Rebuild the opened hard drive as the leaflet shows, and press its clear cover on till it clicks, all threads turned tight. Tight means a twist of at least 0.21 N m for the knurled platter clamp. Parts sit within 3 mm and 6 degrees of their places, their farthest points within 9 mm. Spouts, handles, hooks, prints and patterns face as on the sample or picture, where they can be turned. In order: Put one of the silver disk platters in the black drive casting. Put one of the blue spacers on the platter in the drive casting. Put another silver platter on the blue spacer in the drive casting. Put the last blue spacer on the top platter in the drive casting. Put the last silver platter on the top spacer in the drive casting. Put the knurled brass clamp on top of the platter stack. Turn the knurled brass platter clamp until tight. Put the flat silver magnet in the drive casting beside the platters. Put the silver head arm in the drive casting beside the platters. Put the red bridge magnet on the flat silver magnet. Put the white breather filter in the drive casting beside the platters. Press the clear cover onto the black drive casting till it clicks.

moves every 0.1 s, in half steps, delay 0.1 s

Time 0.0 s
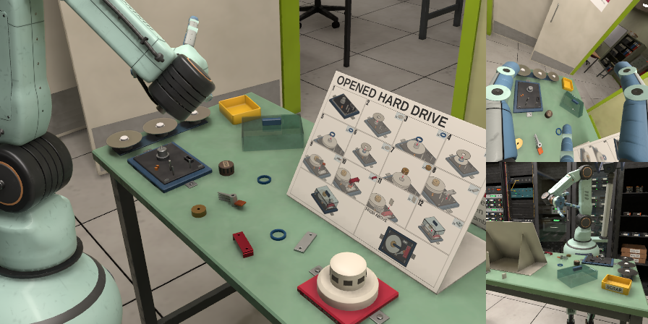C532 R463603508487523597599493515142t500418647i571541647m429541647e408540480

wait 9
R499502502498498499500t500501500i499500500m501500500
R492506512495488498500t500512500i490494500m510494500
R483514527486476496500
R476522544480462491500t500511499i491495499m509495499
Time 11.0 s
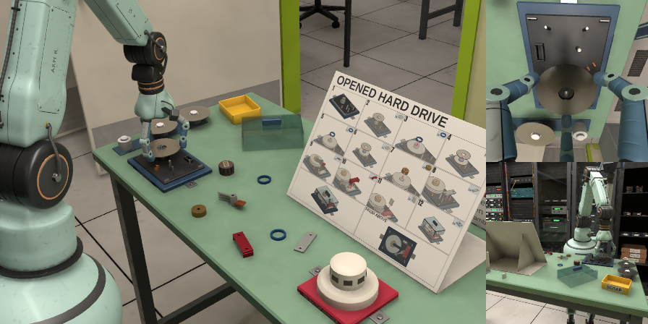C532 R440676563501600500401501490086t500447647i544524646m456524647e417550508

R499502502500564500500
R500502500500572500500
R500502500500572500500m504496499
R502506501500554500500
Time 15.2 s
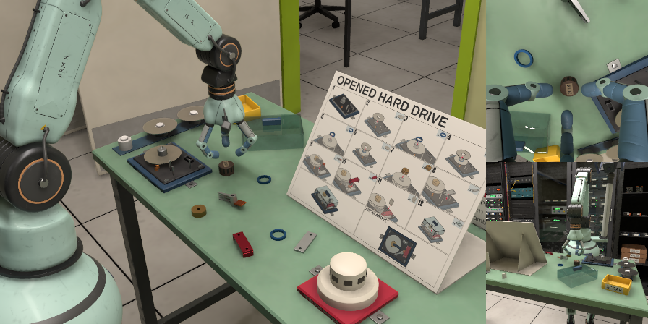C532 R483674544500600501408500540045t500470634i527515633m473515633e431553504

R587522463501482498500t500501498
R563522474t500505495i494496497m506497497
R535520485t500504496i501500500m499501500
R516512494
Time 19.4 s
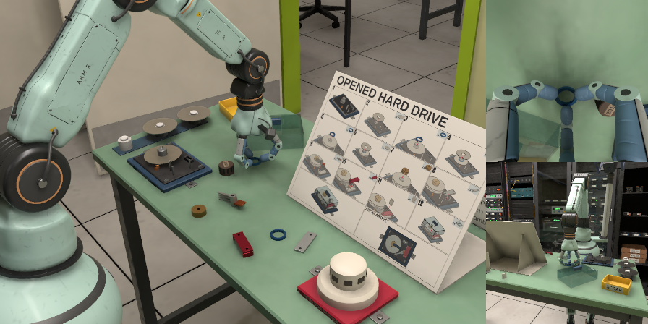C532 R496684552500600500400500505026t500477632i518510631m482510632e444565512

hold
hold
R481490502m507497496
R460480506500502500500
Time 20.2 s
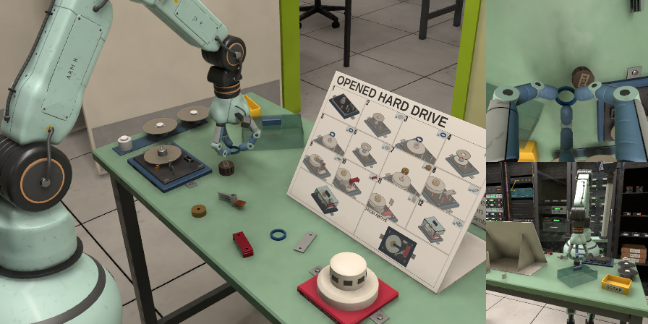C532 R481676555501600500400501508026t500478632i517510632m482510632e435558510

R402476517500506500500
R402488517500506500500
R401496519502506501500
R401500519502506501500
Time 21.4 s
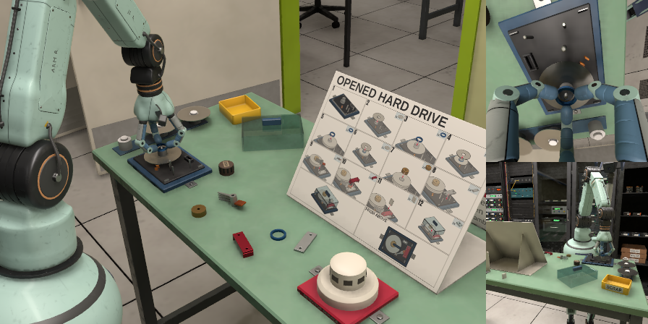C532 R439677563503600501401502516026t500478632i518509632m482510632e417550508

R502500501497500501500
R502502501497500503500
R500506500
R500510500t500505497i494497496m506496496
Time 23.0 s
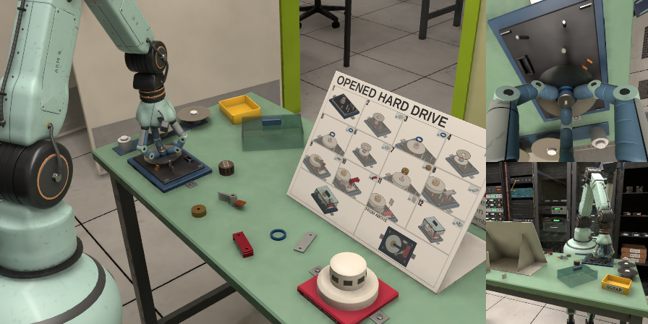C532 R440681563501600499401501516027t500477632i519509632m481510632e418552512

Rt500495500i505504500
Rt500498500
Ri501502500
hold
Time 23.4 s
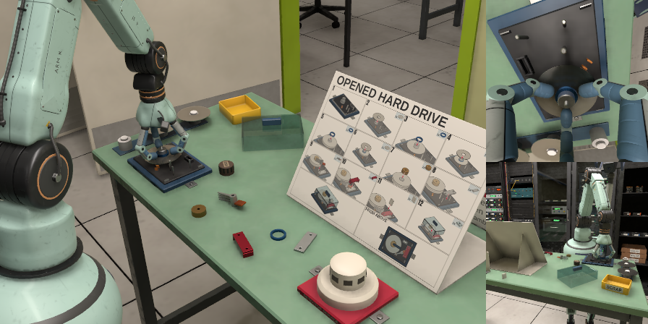C532 R440682563501600499401501516040t500472632i524513632m476513632e418552512

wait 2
R500488500t500496501i505504502m495504502
R500474500t500492508i512508513m488508513
R500464500t500476514i523514514m477514514
R498462504t500474512i519511510m481511510
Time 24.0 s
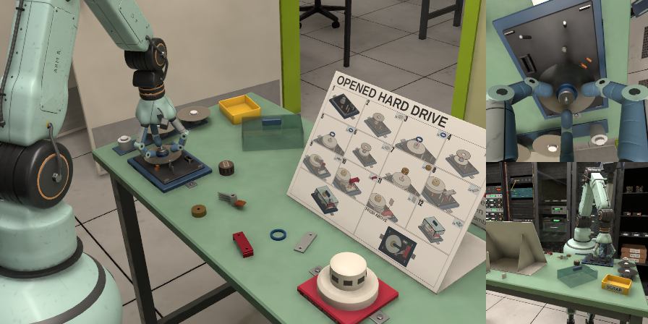C532 R440679563501600499401501516049t500468635i529517636m471516636e418551510

R495470520499498502500t500480506i515509504m485509504
R492482541499496502500
R490488566500494500500i504502500
R486486584500492500500t500498499
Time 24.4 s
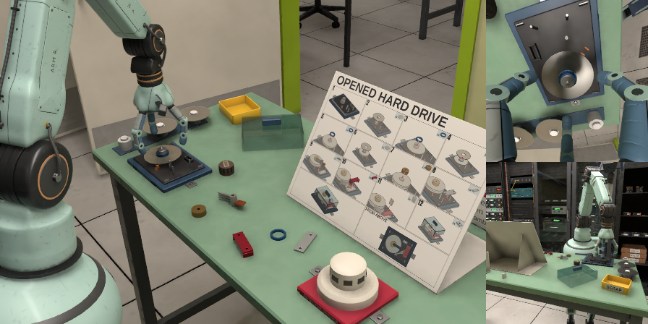C532 R439672567501600499401501515099t500443647i550529647m450529647e416550509

R481486595502490501500
R481490595502490501500
R483494591502490501500
R486498584502492501500
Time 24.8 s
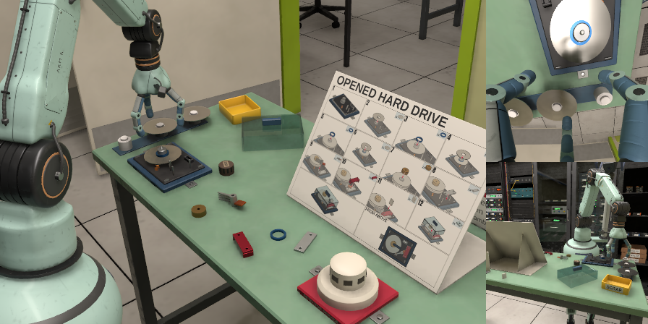C532 R435670586501600499400501508102t500441646i551529646m449530647e416556519

R489506559
R494510532
R499508513
hold
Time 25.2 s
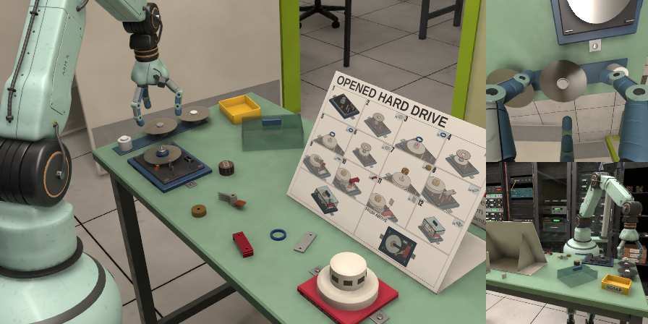C532 R433670599500600499400500504102t500441646i551529646m449530647e416563528

R500500500
hold
R500502500
R504514502
R508528502
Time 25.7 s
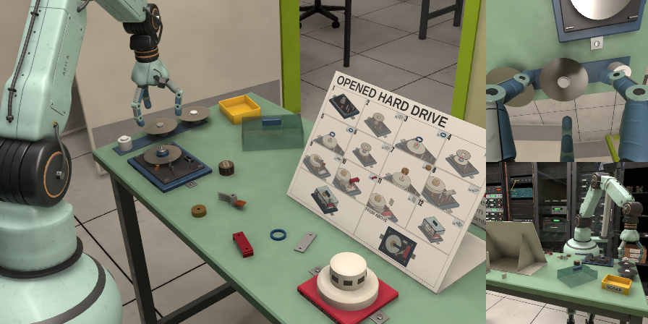C532 R433671600500600500400500504102t500441646i551529646m449530647e416563528

R507536503
R504536502
R502528501
R500518500
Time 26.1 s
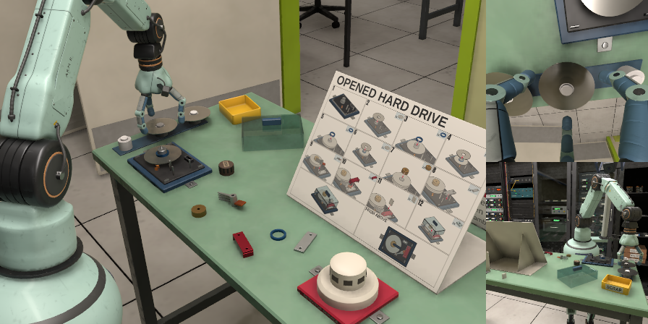C532 R434678600500600500400500504102t500441646i551529646m449530647e417566531

R500508500
hold
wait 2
Rt500506500i491495500m509495499
hold
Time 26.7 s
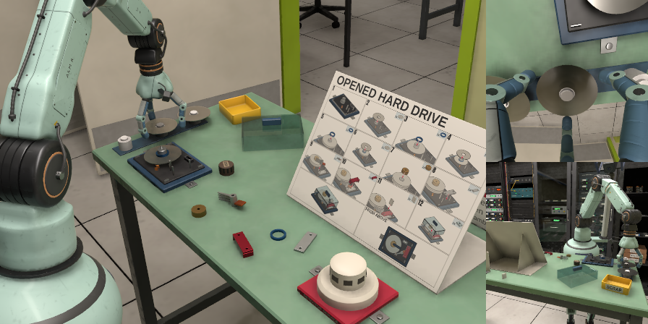C532 R434680600500600500400500504102t500441646i551529646m449530647e418567532

Ri495497500m504498500
Ri497498500m503498500
Rt500498500m503498500
Rt500500501i495497500m506496500
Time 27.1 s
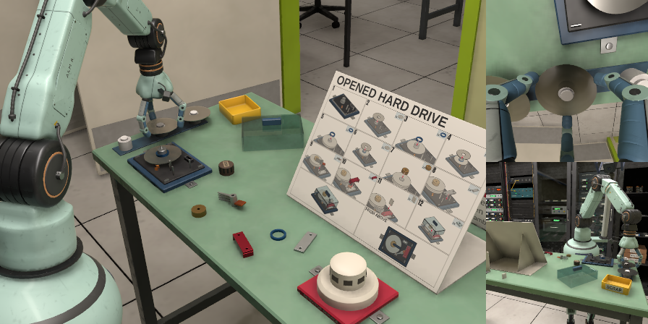C532 R434680600500600500400500504088t500446646i544525647m456525646e418567532

Rt500501500m504497500
Rt500503500i494497500m506497500
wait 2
R498498499
R498494499
R498488499
R498482499
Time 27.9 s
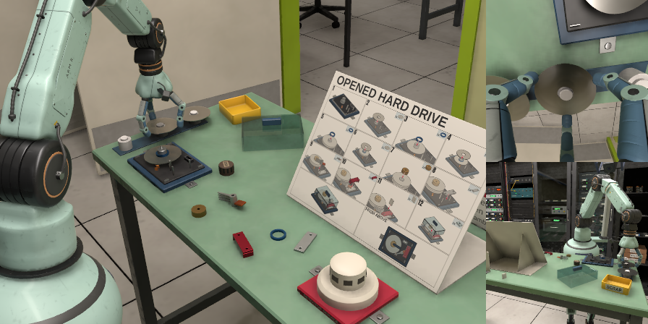C532 R434679600500600500400500504086t500446647i543524647m457525647e417567532

R500478500
R500478500
R500486500
hold
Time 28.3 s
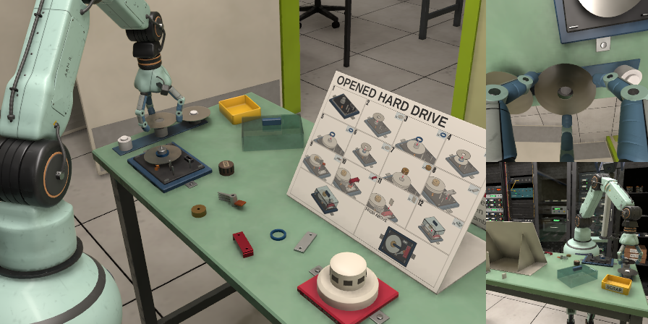C532 R434675600500600500400500504086t500446647i543524647m457525647e417565530

hold
hold
R503494479500496500500
R507488457500492500500
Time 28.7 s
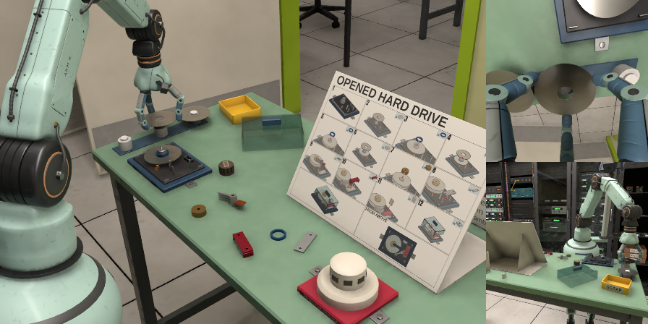C532 R434674600500600500400500504086t500446647i543524647m457525647e417565530

R510484430502490501500
R514484412500486500500
R515488399500484500500
R515494399500484500500
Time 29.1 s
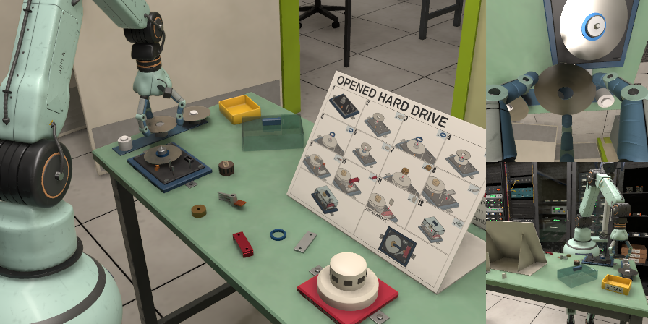C532 R436671584500600501400500495086t500446647i543524647m457525647e417557520

R514502403498486499500
R513512414498488499500
R508522444498492499500
R505524476
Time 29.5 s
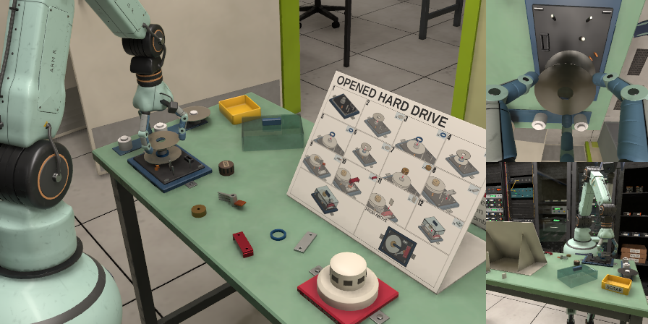C532 R439673564500600501401500485086t500446647i543524647m457525647e416549507

R501516494
R500506500
hold
hold
R500502500500512500500
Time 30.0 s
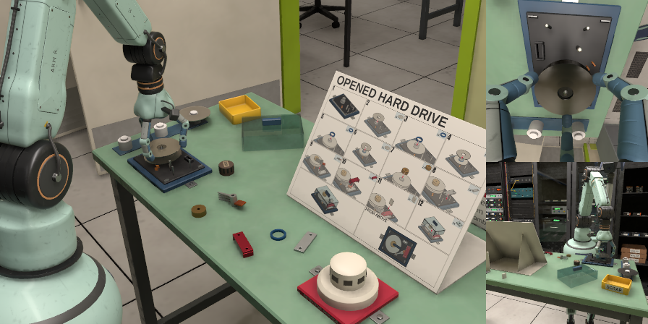C532 R439676563501600500401501484086t500446647i543524647m457525647e417550508

R500506500500526500500
R499504502500546500500
R499502502500564500500
R499502502500574500500
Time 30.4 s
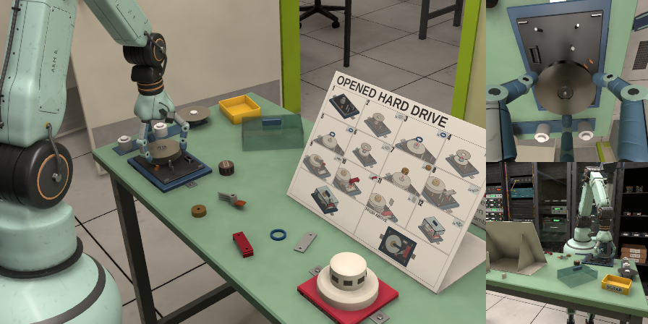C532 R439676563501600500400501504086t500446647i543524647m457525647e417550508

R502504501500574500500
R502506501500560500500
R502508501500544500500
R499510502500538500500
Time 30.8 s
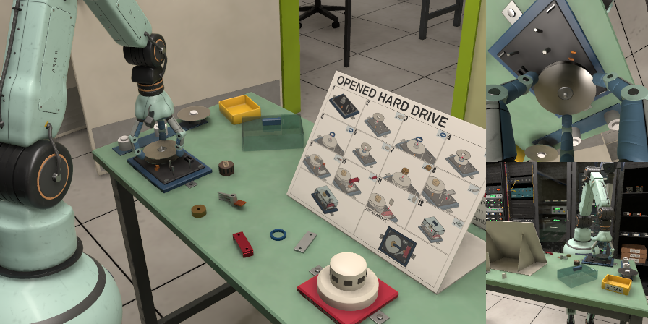C532 R439677563501600500415501552086t500446647i543524647m457525647e417550509

R499510502500534500500m505496499
R500506500500520500500
hold
hold
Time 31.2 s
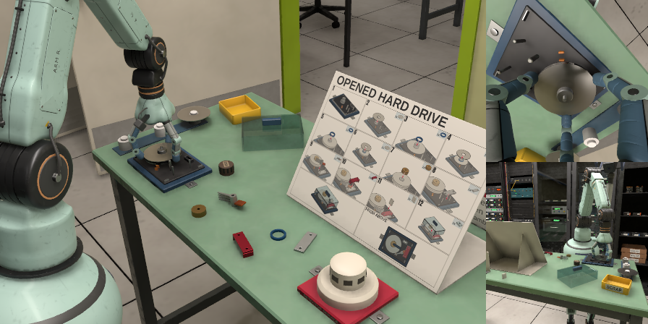C532 R439679563501600500429501570086t500445647i543524647m457524646e418551510

R500500500500500500500
Rt500502500i496499500m504498500
Rt500501500i499500500m501499500
Rt500499500i501501500m499501500
Rt500497500i503502500m497502500
Rt500495500i505502500m496503500
Rt500494500i507504500m493505500
Rt500499500i505503500
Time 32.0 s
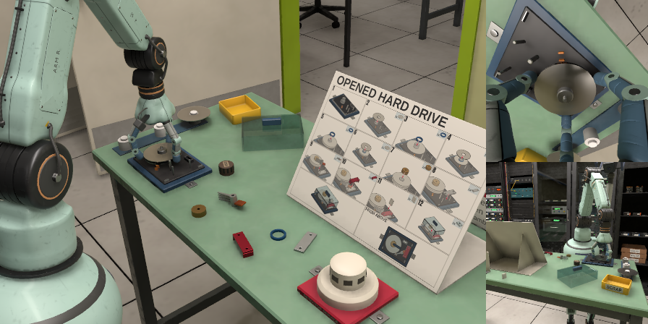C532 R439679563501600500429501571092t500443647i546526647m454525646e418551510

Rm497503500
R500498500m499501500
R500484500
R500468500
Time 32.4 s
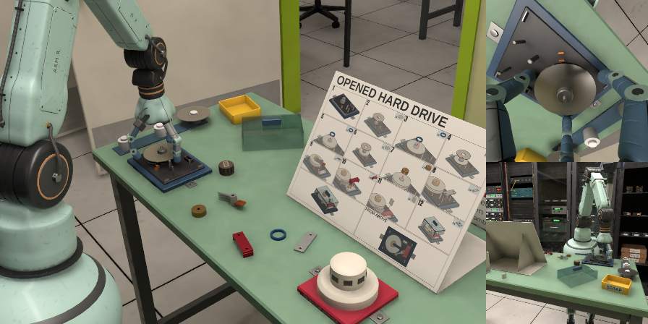C532 R439679563501600500429501571101t500441647i550529647m450529646e418551510

R500460500
R500462500
R500476500
hold
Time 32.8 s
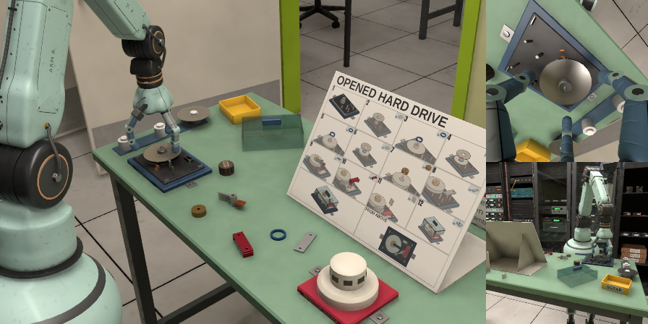C532 R439671563501600500429501571100t500441647i550529647m449529646e416548505

hold
hold
R516502483500506500500t500512500i490495500m511494500
R533504462500514500500
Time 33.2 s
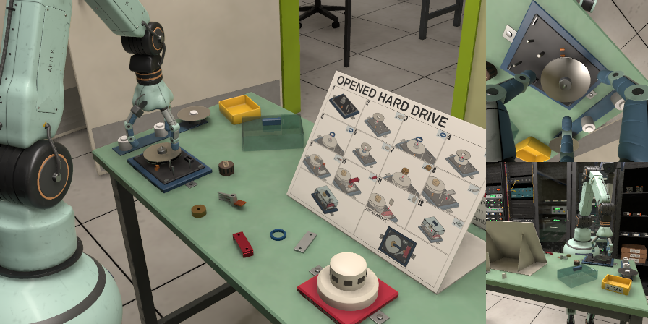C532 R440670563501600500430501571100t500442647i550529647m450529646e415548505

R551504442500520500500t500510500i490494500m510494500
R562506427500524500500t500505500i490494494m510494493
R568508419500528500500t500509494i490494490m510494490
R571508418500528500500t500511490i489493487m512493487
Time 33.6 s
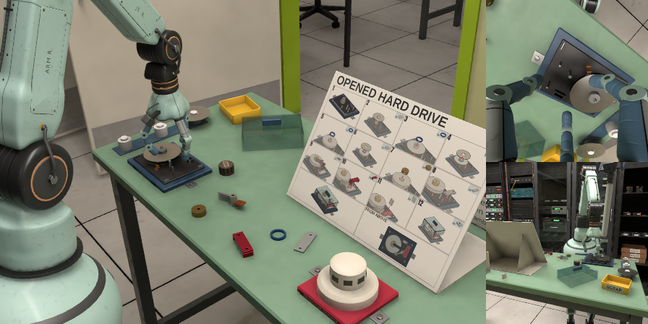C532 R451672549500600500442500581070t500454647i536521644m464521643e417547500

R571508418500528500500t500511488i491495490m509495491
R568508419498528499500t500510491i496498495m504498495
R571508418498528499500t500507496i501501500m499501500
R571510418498528499500t500503502i496498498m504498498
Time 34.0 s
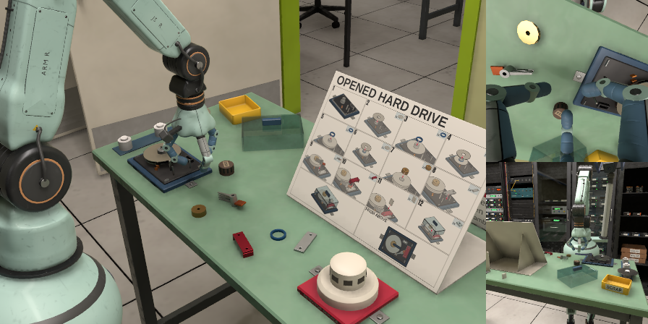C532 R466673531500600501460499592046t500469634i527515633m474515633e421546495

R570510420498528499500t500494504i498499500m501499500
R571508418498528499500t500500498
R571508418498528499500t500501497i496498499m503498499
R571510418498528499500t500509494i490494495m510494495
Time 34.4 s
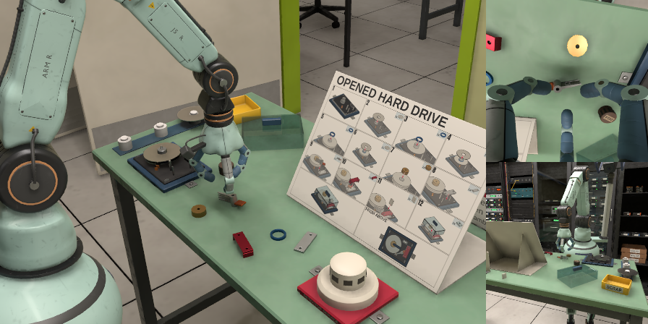C532 R481675514499600501480499598044t500468635i525515633m475514632e427547493

R571510418498528499500t500501499i498499499m503499499
R570508420498526499500t500500499i503502502m497502502
R569508422498520499500t500498501i506503503
R564510428499514497500
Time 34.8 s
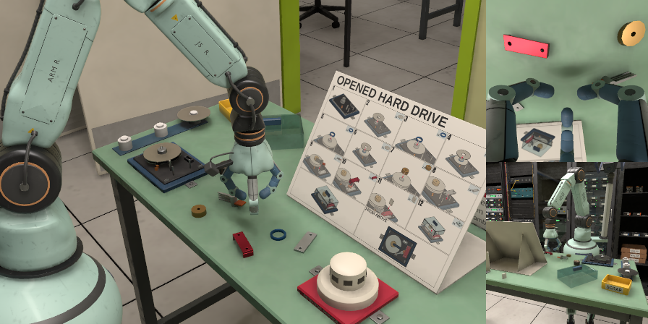C532 R496677496499600501500499600037t500471632i522513632m478513632e437550489

R546514446i502501500
R526516468498502499500m499500500
R512512488
R503504497
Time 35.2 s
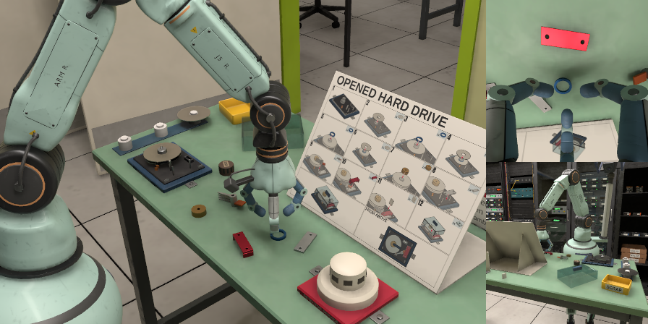C532 R505680486500600500505500600042t500471633i525514633m475514633e445554485

hold
hold
R503514499
R504530495
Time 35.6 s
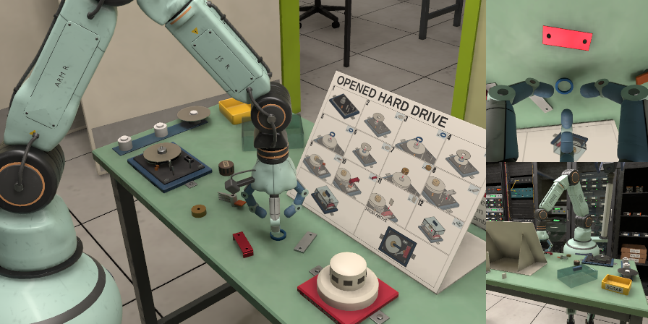C532 R505680486500600500504500600042t500471633i525514633m475514633e446554485

R504538495
R502536496
R501526498499500497500
R500518500
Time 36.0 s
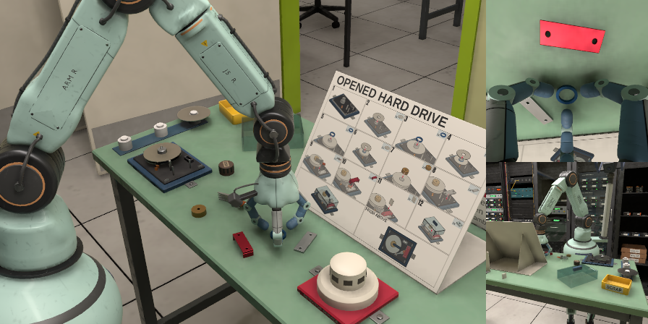C532 R506688485500600500504500600042t500471633i525514633m475514633e451558485

R500508500500500500500
hold
hold
Rt500505500i496498500m504498500
hold
